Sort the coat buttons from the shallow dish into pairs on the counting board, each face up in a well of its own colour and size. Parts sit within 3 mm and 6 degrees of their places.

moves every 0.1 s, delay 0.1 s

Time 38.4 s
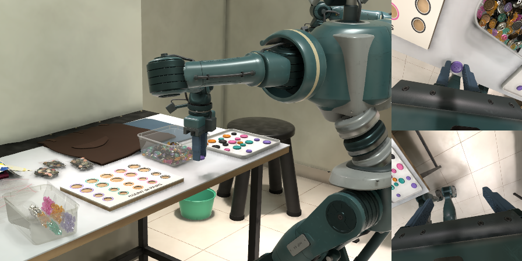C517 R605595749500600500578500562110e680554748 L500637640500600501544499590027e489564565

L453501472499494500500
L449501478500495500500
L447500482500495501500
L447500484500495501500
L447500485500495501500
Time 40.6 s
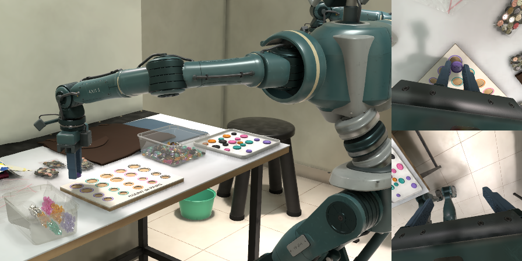C517 R605595749500600500578500562110e680554748 L422639612500600500516500599027e484564575

L502513497
L501513498
L500511500
L500508500500500500510
L500504500500500500508
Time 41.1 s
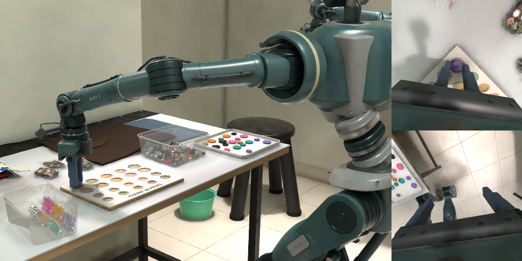C517 R605595749500600500578500562110e680554748 L423645611500600500516500599027e484565576

hold
hold
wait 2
L500492500
L503484500
L515478505500504501500
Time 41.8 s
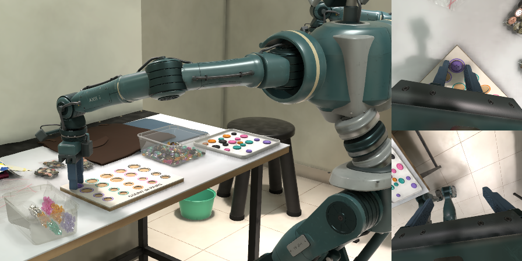C517 R605595749500600500578500562110e680554748 L423642611500600500516500599035e484565574

L529479509500508500500
L543487513500511500500
L551496515500513500500
L555500516500513500500
L555500516500513499500
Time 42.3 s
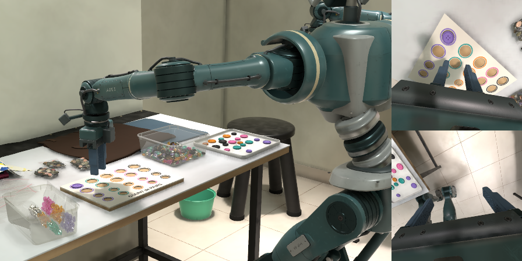C517 R605595749500600500578500562110e680554748 L445637618499600500535500594035e492564561

L556500516500514499500
L556500516500514499500
L556501516500514499500
L556501517500514499500
L555501518500513499500
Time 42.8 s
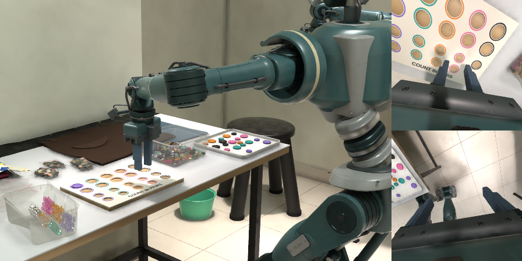C517 R605595749500600500578500562110e680554748 L471637625500600500555500583035e495565556

L555500519500513499500
L552500523500514500500
L549500528500514500500e479496529
Re501497499 L544500535500513499500e473493544
L540500540500513499500
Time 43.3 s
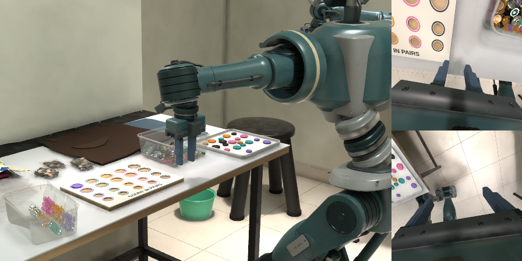C517 R605595749500600500578500562110e680553748 L499637638499600500574501567035e487563569

L537500543500513500500
L537500544500514499500
L536501544500514499500
L536500545501514500500e494499570
L536500545501513500500e501497570
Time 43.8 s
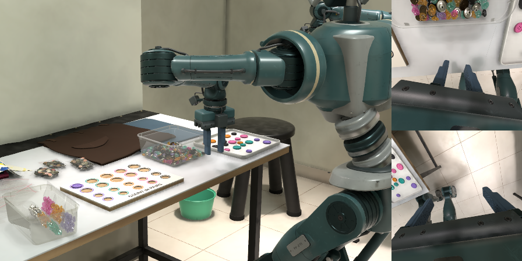C517 R605595749500600500578500562110e680553748 L519637661500600499588500547035e478562605

L535499545500513500500
L535500545500514499500
L536500545500514499500
L536500545501514500500
L536500545501513500500e526502553
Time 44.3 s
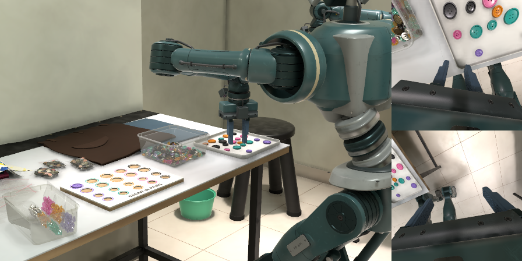C517 R605595749500600500578499562110e680553748 L538637685500600499597500524035e486563639

Re499504501 L535503545501513500500e530502550
L534505544500514500500
L532507541500514500500
L529508536501513500500
L522507528501511499500
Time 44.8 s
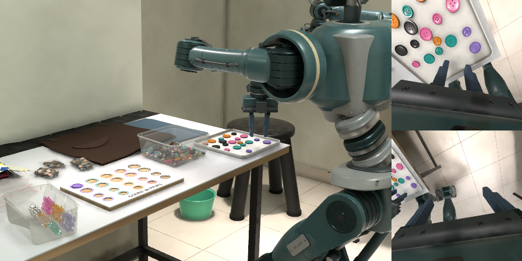C517 R605595749500600500578500562110e680554748 L556639708500600499600500499035e503567662

L514505519501508499500
L506502509
L502501503
hold
hold
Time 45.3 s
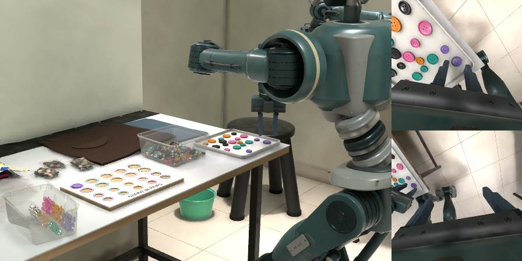C517 R605595749500600500578500562110e680554748 L561641715500600500599500490035e507569666

L500508499
L500515499
L500516500
L500511500
L500506499e501499501
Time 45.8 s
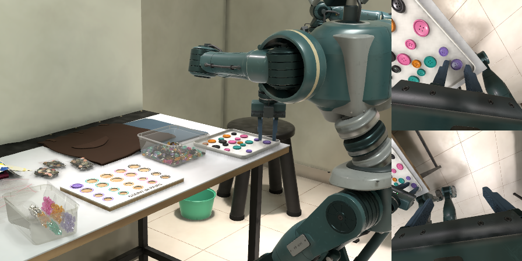C517 R605595749500600500578500562110e680554748 L561646715500600500599500490035e508572666

hold
hold
L500500500500500500496
hold
L500500500500500500496
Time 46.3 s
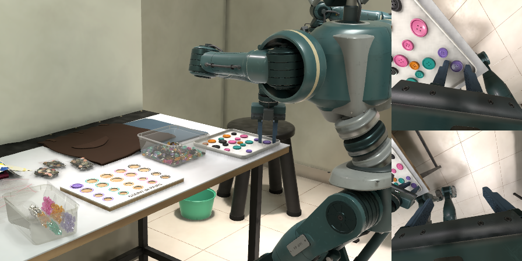C517 R605595749500600500578500562110e680555748 L561647715500600500599500490031e508571666

L500500500500500500496
hold
L500500500500500500496
hold
L500500500500500500496
hold
L500500500500500500505
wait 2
L500492500
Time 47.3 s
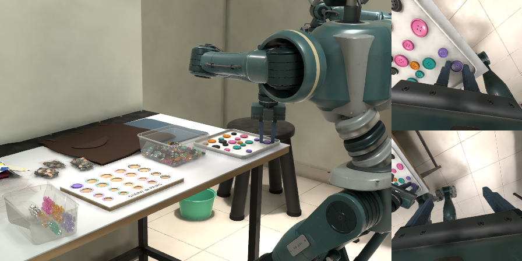C517 R605595749500600500578500562110e680555748 L561647715500600500599500490027e508571666

L498484498
L491478489500497500500
L482477478500493500500
L474483467499489500500
L468491460499488500500
